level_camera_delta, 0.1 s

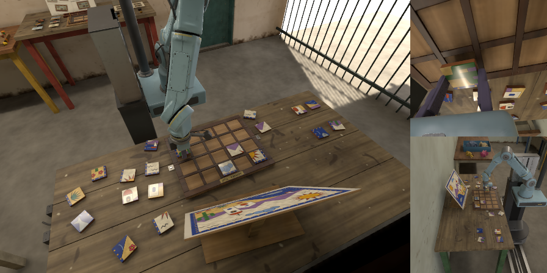R -104 605 452, -2 100 -3, 38 -2 -93, 51. Base. Camera 656, -3 75 66, 100 4 0

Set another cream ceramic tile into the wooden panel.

R500512501494501504495
